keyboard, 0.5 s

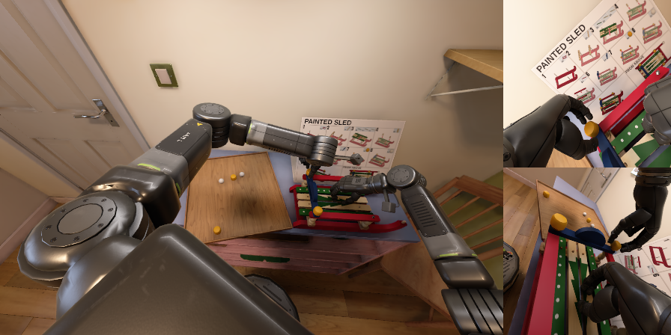R 345 578 336, 0 100 1, -83 0 56, 15, tips 15 32 124, 24 62 125, 7 62 125, -10 40 66, -22 39 59. L 231 507 427, 1 100 -1, -24 -1 -97, 33, tips 15 -23 125, 24 -71 126, 6 -71 126, -10 -40 66, -22 -39 59. Base. Head 34 49. Camera 657, 0 75 66, 100 0 0

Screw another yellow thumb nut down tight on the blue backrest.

R> z13 middle -1 0 -1 L> d1 s1 q18
